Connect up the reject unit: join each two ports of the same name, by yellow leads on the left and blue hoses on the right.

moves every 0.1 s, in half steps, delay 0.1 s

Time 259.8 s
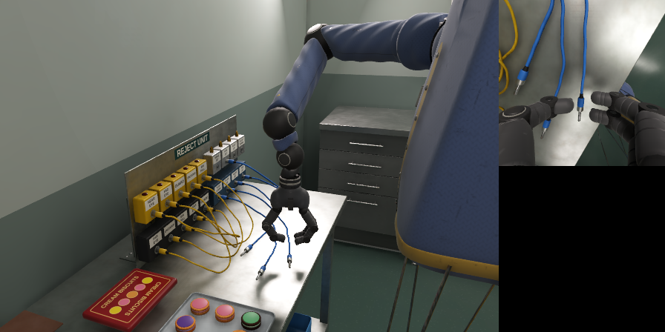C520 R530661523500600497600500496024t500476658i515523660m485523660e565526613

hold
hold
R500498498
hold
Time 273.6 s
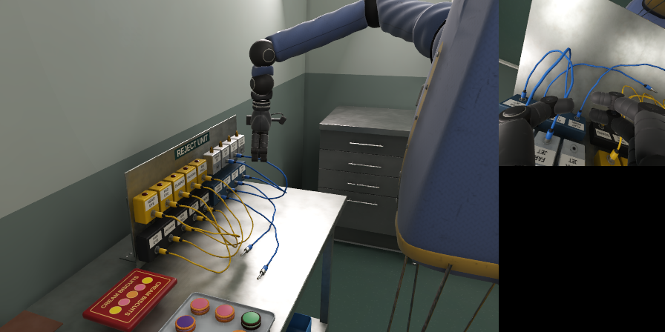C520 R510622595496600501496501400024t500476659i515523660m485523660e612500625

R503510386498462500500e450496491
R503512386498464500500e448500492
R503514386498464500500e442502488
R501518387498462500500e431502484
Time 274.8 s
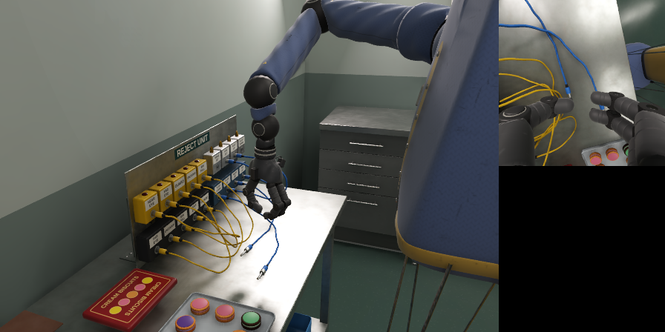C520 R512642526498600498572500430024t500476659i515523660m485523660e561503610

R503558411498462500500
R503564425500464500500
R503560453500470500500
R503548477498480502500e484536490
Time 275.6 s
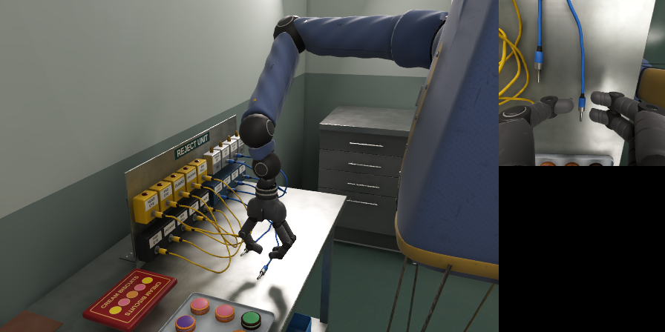C520 R512662508499600497591500459024t500476659i515523660m485523660e538519597

hold
hold
R503516495
R505534495
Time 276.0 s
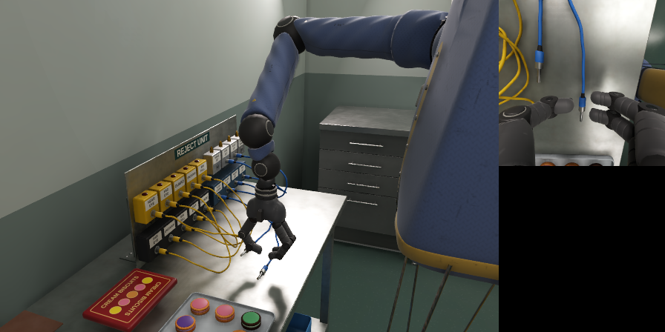C520 R512662508499600497591500459024t500476659i515523660m485523660e538519597

R505538495e511550508
R503534495e522562515
R502530498e520552511
R502524498
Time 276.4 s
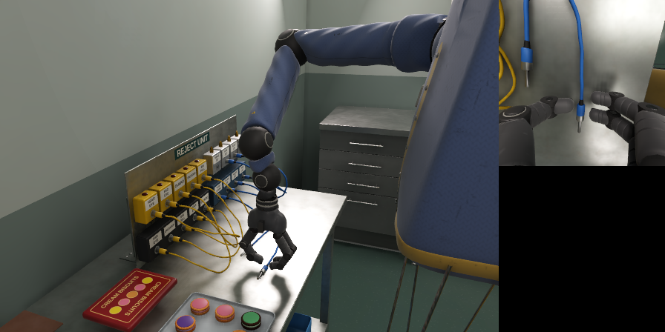C520 R512671507499600497591500459024t500476659i515523660m485523660e540529598

R501514496
hold
R502500498
hold
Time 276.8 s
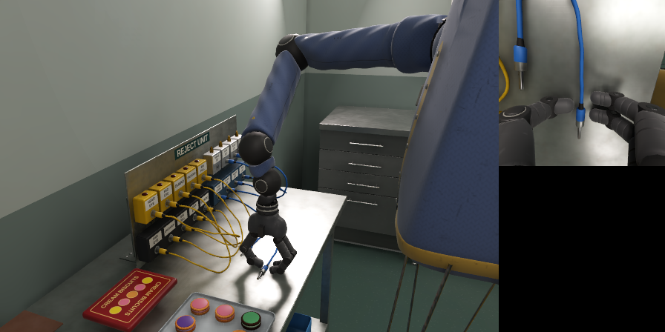C520 R512673507499600498591500459023t500477658i515522659m485523660e540533598

Rt500503500i500497501m500496500
Rt500504500i500496501m500495500
hold
Rt500503500i500496500m500495500
Rt500503500i500496500m500495500
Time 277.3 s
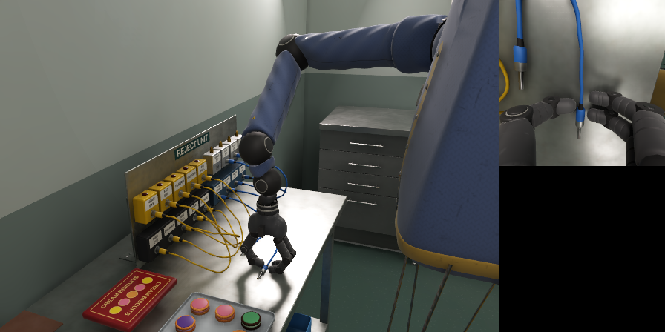C520 R513673507499600497591500459016t500480658i515519660m485519660e540533598

Ri500496500m500495500
Rt500503501i500496501m500495500
Rt500503501i500496501m500495500
Rt500498501i500496501m500501500
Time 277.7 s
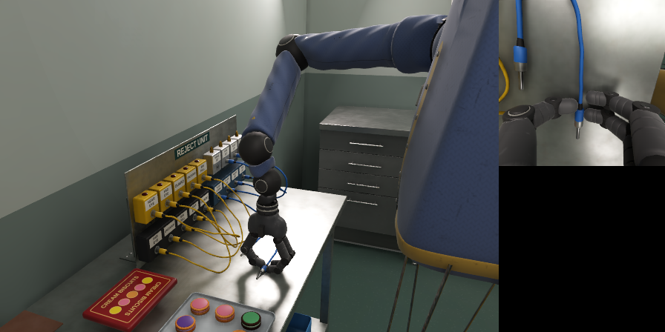C520 R512673507499600497591500459009t500483658i515514659m485514660e540533598

Ri500495500
Rt500498500i500495500
Ri500495500
Ri500496500
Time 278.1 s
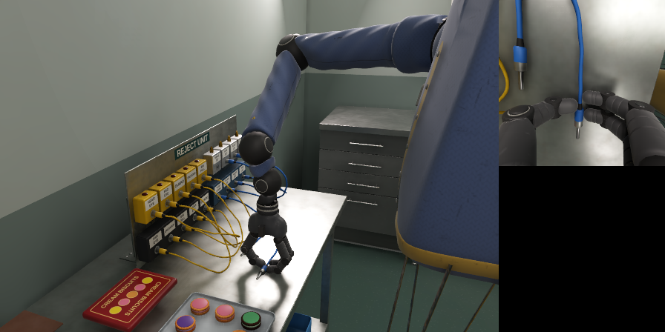C520 R513673507499600497591500459007t500482658i515509660m485514660e540533598

Ri500496500
Ri500495500
Rt500503499i500500499m500498499
Rt500505499i500499499m500496499
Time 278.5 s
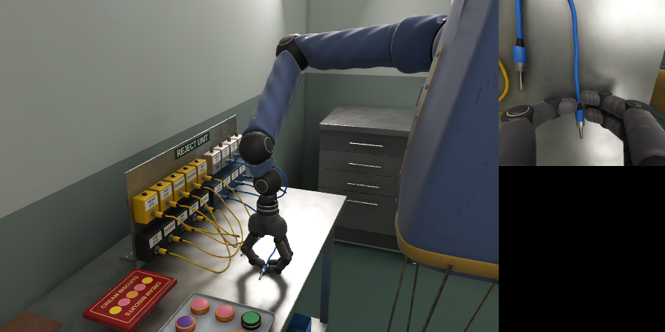C520 R513673507499600497591500459006t500481658i515506660m485515660e540533598

Rt500506498i500498498m500495498
R502498498
R502488498t500505498
R502474498i500496499
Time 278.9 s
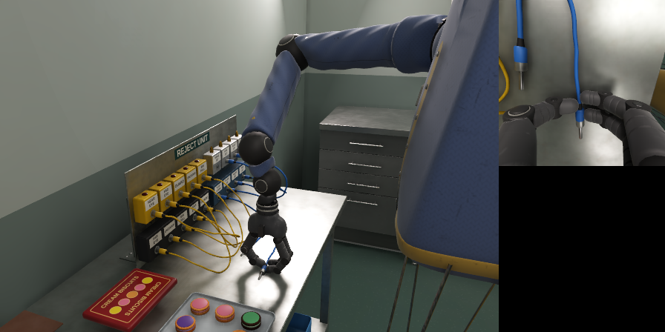C520 R512673507499600497591500459004t500483658i515506659m485514660e540533598

R500454498
R499440496t500505498i500496498m500496498
R501440496e507458507
R502450498i500496498e505460507
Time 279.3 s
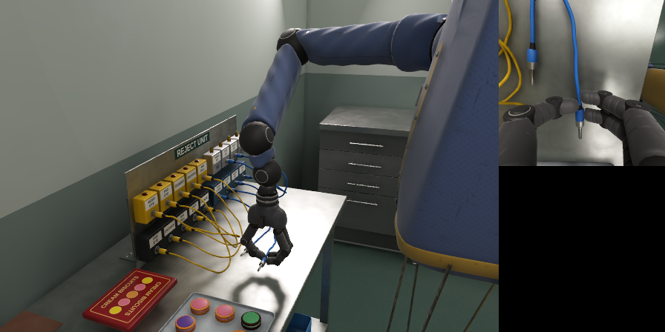C520 R512665507499600497591500459004t500484658i515506660m485513660e541527599

R502472498m500495498
R500490498
hold
hold
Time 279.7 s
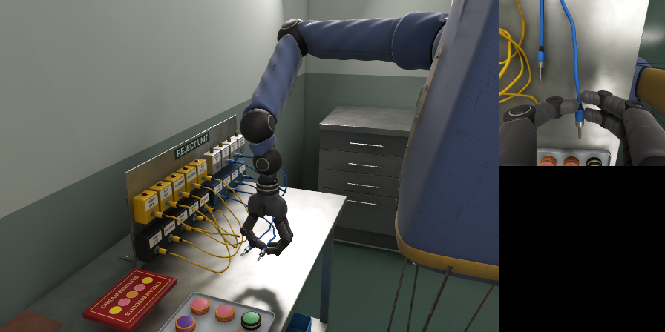C520 R512658507499600497591500459003t500484659i515506660m485513660e541522599

Rt500506497
hold
R509488505500502500500t500507497i500494497m500494498
R519472519500506500500t500508496m500494497
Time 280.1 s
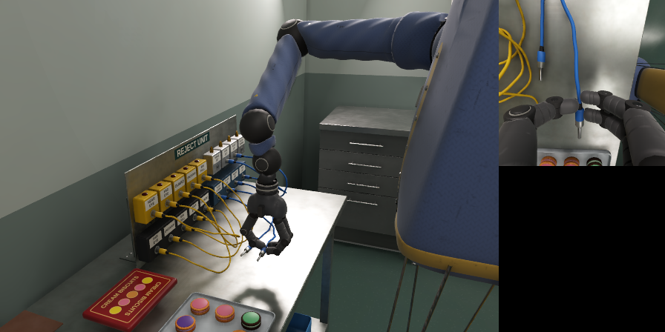C520 R513658507499600497591500459003t500484659i515506660m485513660e541522599

R534450537500514500500i500493497
R549428557500520500500m500493497
R558414566500524500500i500493496e612440560
R559410570502526500500t500508496e622436559
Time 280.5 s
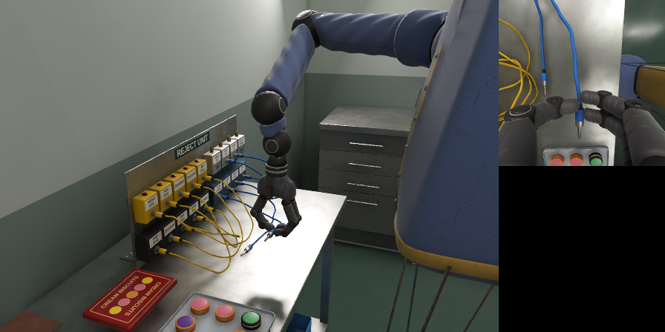C520 R521647517498600497586500449002t500484659i515506661m485513660e554515608

R557410570502526498500e629442552
R557412568502526498500e636452545
R556412577502526498500e654458542
R551418583502528498500e661470537
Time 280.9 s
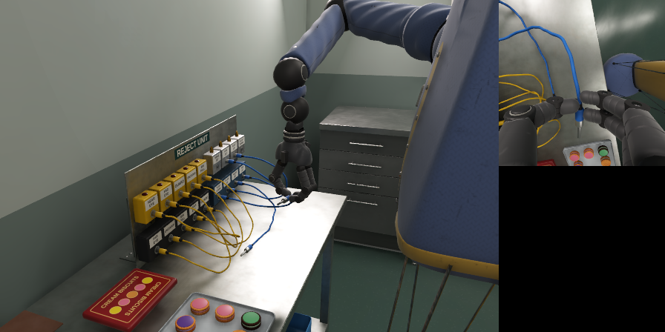C520 R533628533497600498574500433002t500484659i515506660m485513660e581502619

R542426593502530498500e660486527
R531436602502530498500e657500519
R521446612502532498500e645512511
R509456618502532498500e622522504
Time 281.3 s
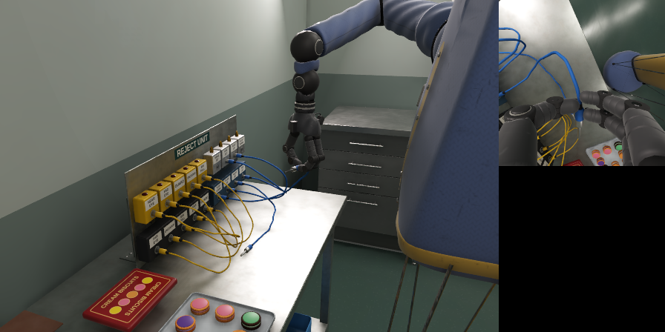C520 R542613554497600498558500419002t500484659i515506660m485513660e616499625

R506460620502532498500e605522499
R504460623504534497500
R505464613504530499500
R504470592504524499500e550510495
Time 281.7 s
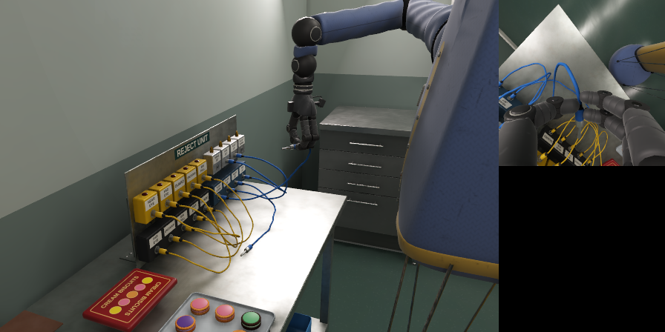C520 R543605580498600498537499407002t500484659i515506660m485513660e639503625

R504474580504522499500e540492494
R502472583504524499500e529480492
R498472597502528498500e527480494
R494476608502532498500e518480495
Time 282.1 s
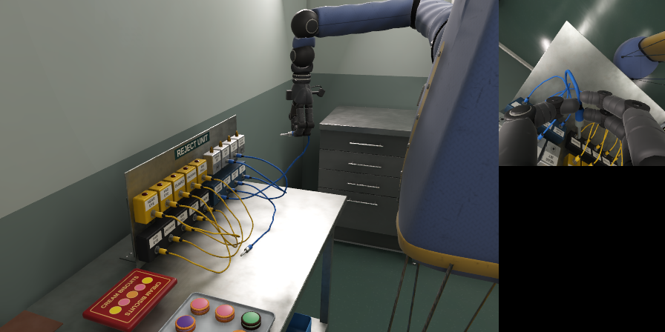C520 R544600599497600499520499402002t500484659i515506660m485513660e649502624

R479488616504538499500e496482499
R463500617504542499500e470480502
R447520609504546499500e442476505
R440540598504546499500e424476505
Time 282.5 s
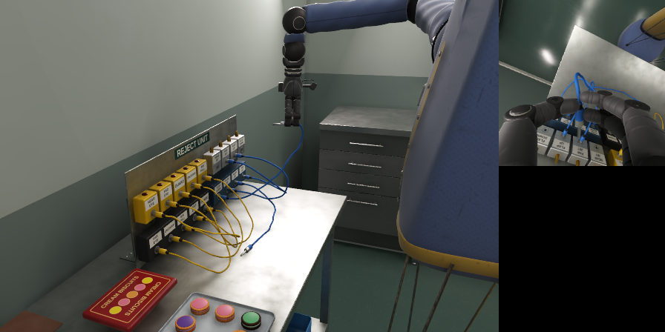C520 R538599624498600499492499400002t500484659i515506660m485512660e648498623

R440562576504542499500
R449580552502536502500
R458594529502526502500
R462592516504518501500e432516504
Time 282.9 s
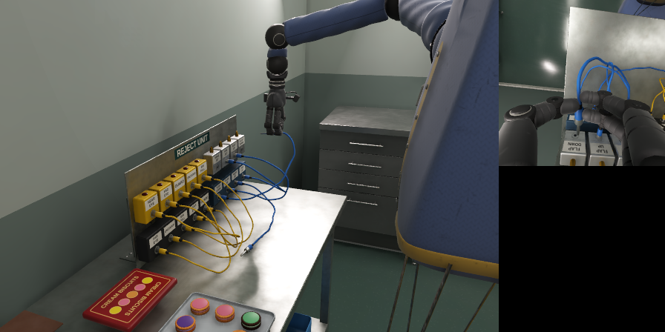C520 R527614639499600499463499407002t500484659i515506660m485511660e632495624

R453578513505512503500
R445560514503506504500
R453540511e441524501
R463522508e460532502
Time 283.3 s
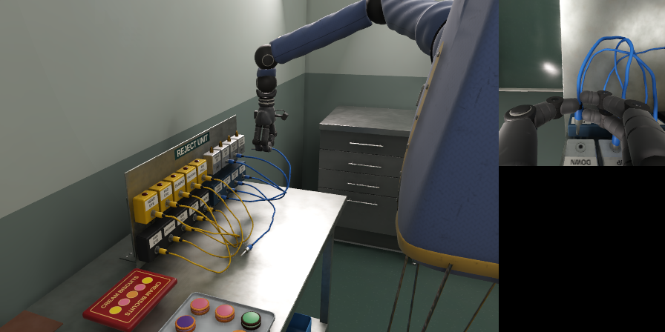C520 R517630643499600500456500410002t500484659i515506660m485511659e616497625

R477510506e478534503
R488504502500502502500t500507496i500495497m500496498e486524502
R494502499t500505497i500496498m500498499e490518501
Re492518501
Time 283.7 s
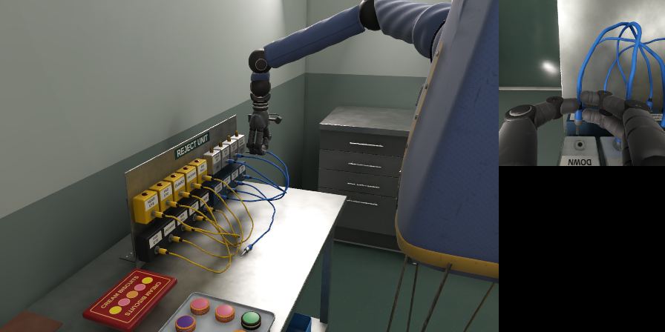C520 R512633645498600500456500410002t500484659i515506660m485511659e611502625

hold
hold
hold
hold
R500494498503496506500e509516503
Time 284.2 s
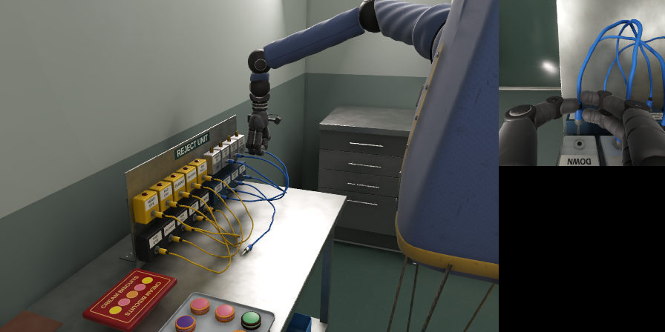C520 R511633645498600500456500410002t500484659i515506660m485512659e611504625

R498494498505492509500
R500494500506492511500e533526505
R498494498506494511500
R500496498503496508500
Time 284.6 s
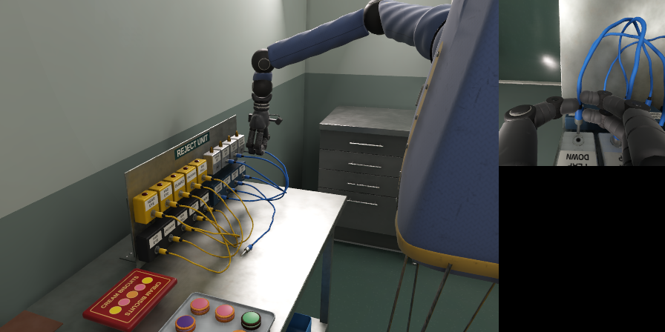C520 R511632646493600503459500409002t500484659i515506660m485512659e617506626

R497494496503498504500
hold
hold
R498496498501502504500
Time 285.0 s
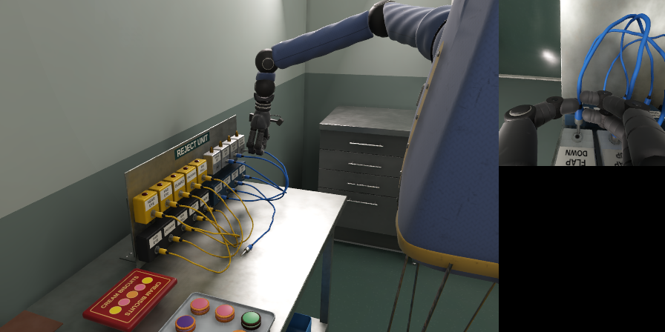C520 R510632646489599505461500408002t500484659i515506660m485512659e620508626

R492496499501502508500
R488496502
R484496504
R484498502
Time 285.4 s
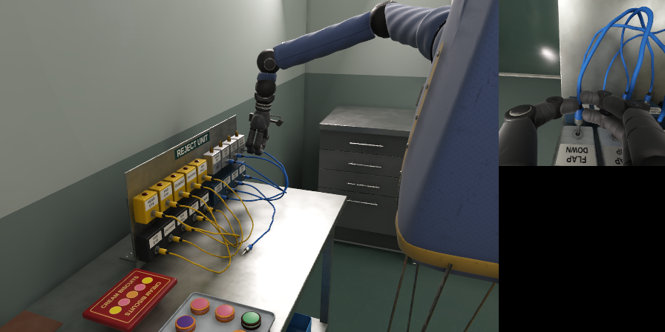C520 R509632646486599505460500408002t500484659i515506660m485512659e621508626

R490498499502500500500
R496496499m500497499
Rt500506497i500495498
Rt500507496i500494497m500496499
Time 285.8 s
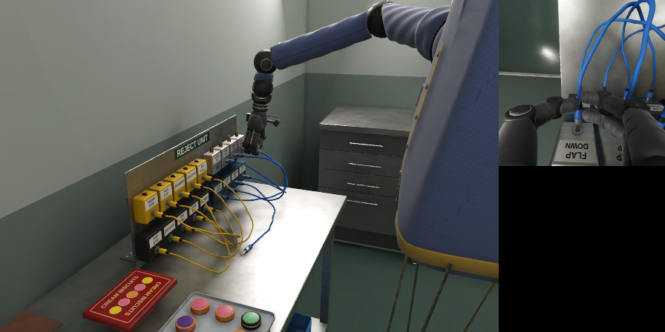C520 R506632647486599506460500408002t500484659i515506661m485511659e618508626

hold
R498496498t500509495i500493496m500495498
R490496501m500494498
R482496505500500502500
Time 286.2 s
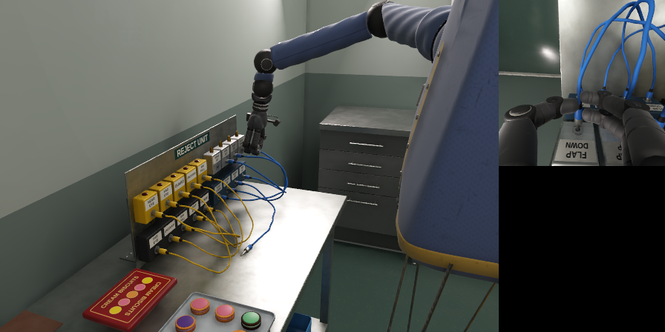C520 R506632647486599506460500408002t500484660i515506661m485511659e618508626

R477496507
R481496507i500493496
R482492505
hold
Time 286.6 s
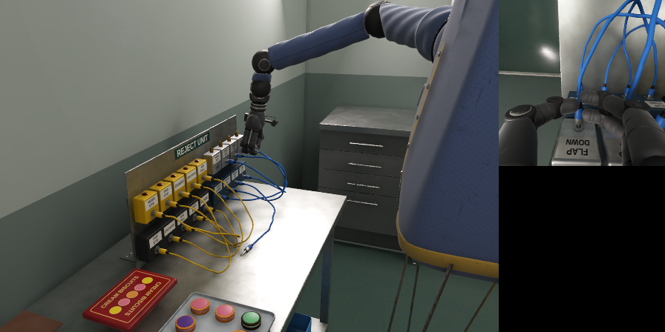C520 R504633649486599506460500408002t500484660i515505660m485511660e616509626

R486494502
hold
hold
R482492503
R477492506502498500500
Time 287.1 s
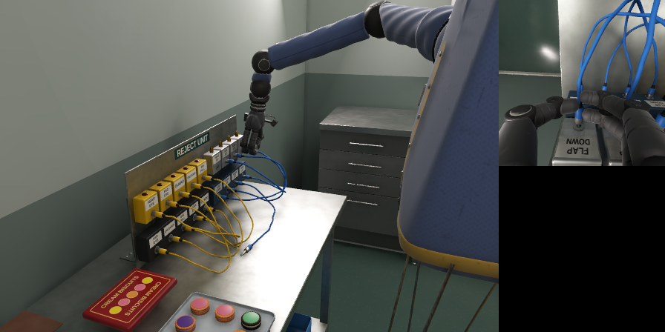C520 R504633649486599506460500409002t500484659i515505660m485511660e615509626

R473492506
R480494503
R484492500
R486494500
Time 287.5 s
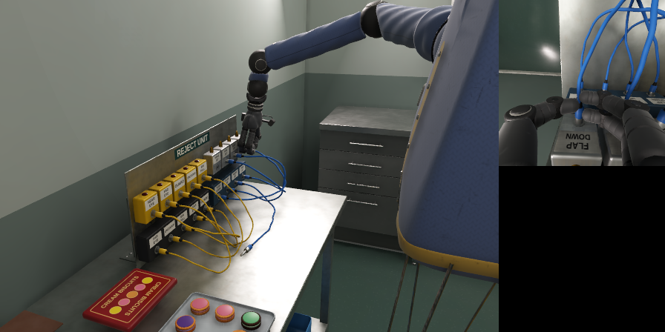C520 R501632650486599507460500408001t500484659i515505660m485511660e613508626

R494494499
R501494496
R501494494
hold
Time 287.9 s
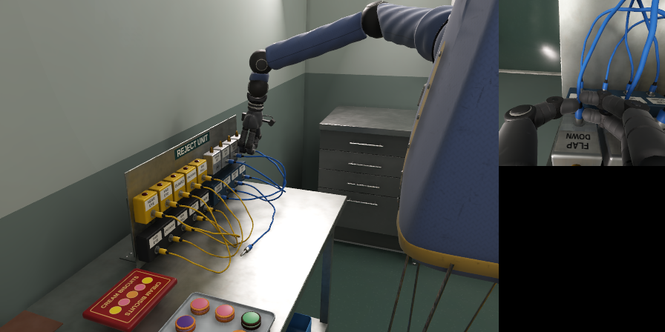C520 R501632650486599507460500408002t500484659i515505660m485511660e614509626

hold
R491494497
R486496500
R480496503
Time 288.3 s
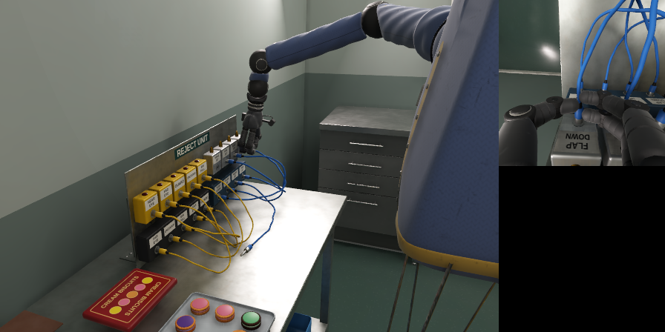C520 R501632650486599507460500408002t500484660i515505660m485511660e613508626

R477496506
R477496506
hold
R490494499
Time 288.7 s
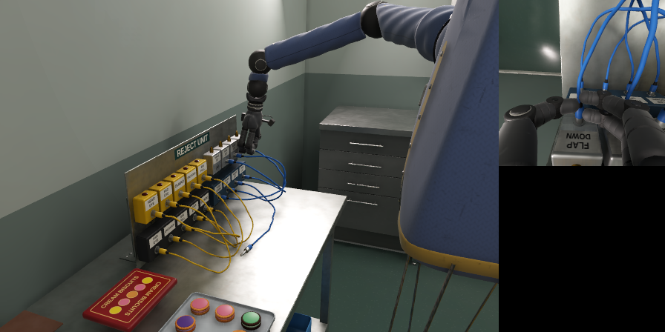C520 R501632650486599507460500408001t500484659i515505660m485512660e612509626

R499494496498498500500
R501496496
hold
hold
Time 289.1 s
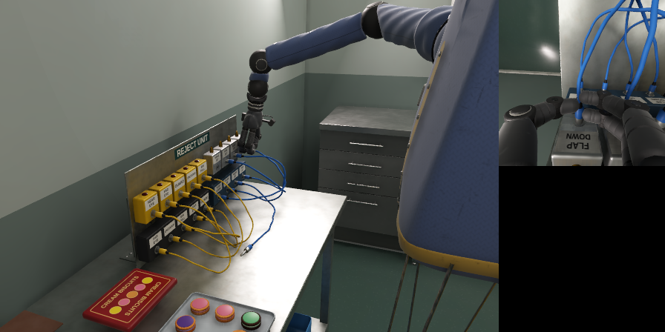C520 R501632650486599506460500408001t500484659i515505660m485511660e613509626

R492498499
R488500502
R482500505
R479500507e469494496
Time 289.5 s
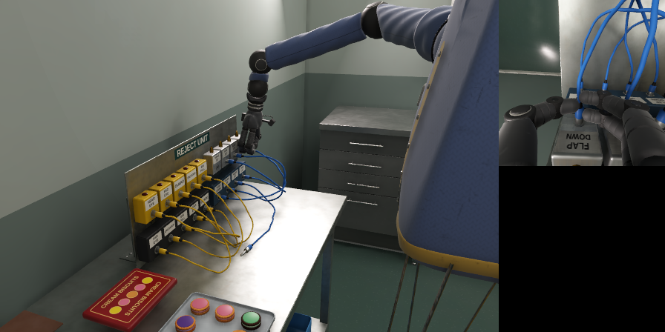C520 R501632650486599506460500408001t500484659i515505660m485511660e613509626

Re475498498
hold
R492498501
R502498498
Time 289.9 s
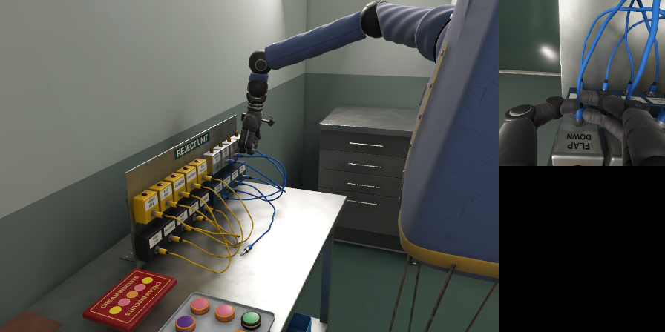C520 R501633650486599506460500408001t500485659i515505659m485512660e612509626

R504500497
hold
R499498496
hold
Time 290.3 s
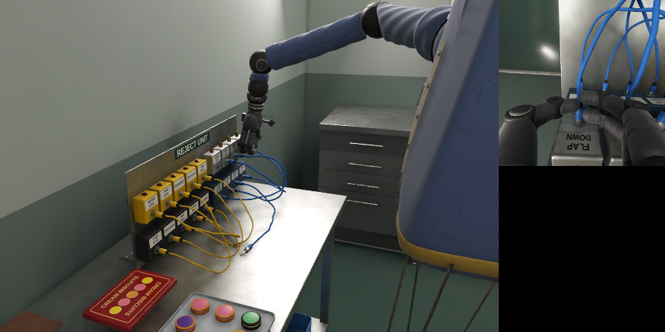C520 R501633650486599506460500408001t500484659i515505659m485512660e614509626

hold
Rt500505497i500500499m500498498
Rt500497499i500510500m500505500
Rt500492499i500516500m500510500
R499496496t500492500i500515501m500510501
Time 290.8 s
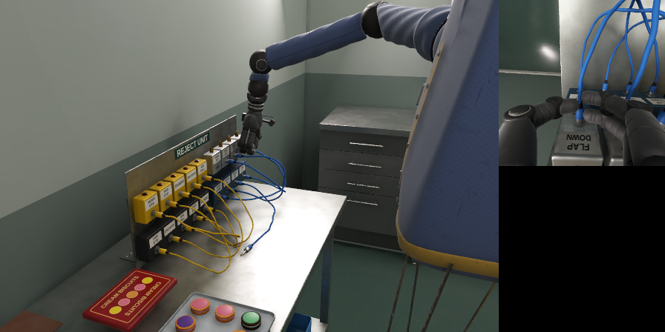C520 R501633650486599506460500408007t500483658i515511659m485514659e614509626

R507478495t500493501
R519456489t500498500
R541444480i500501500m500501500
R562446469500500498500e561490501
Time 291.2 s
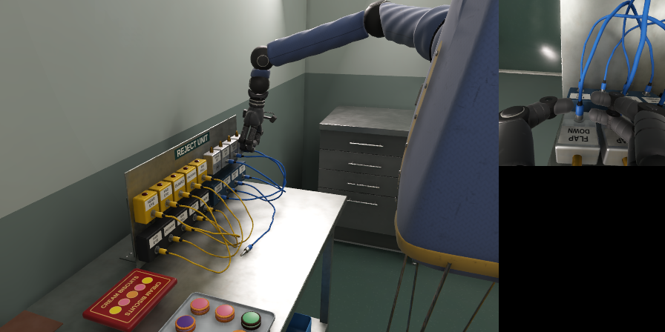C520 R504628649486599506461500408024t500476658i515523660m485523660e617508626

R569456449499492496500e561490499
R562464428499484496500
R544476404499472494500
R526486389497464494500
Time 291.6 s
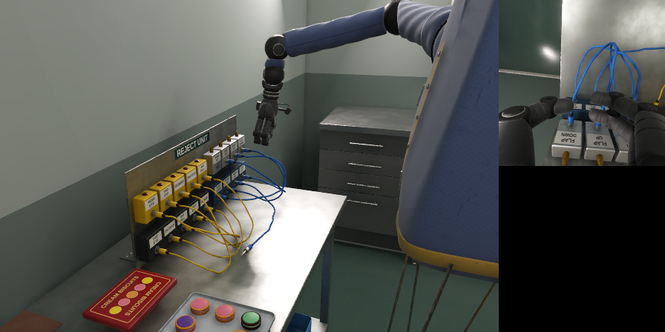C520 R517619637487599505468501405024t500476658i515523660m485523660e632506626

R513490381497460494500
R513492383497458496500e494494499
R513492381497458496500e490488499
R514492379497458496500
